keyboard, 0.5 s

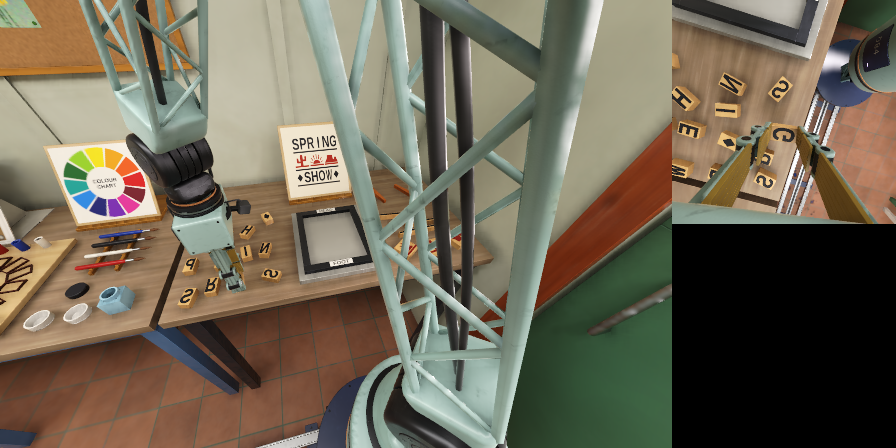R -261 502 341, -1 100 0, 36 1 -93, 49. Base. Head -29 43. Camera 584, 0 68 73, 100 0 0

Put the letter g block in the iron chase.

> d57 r31 w91 e3 x10
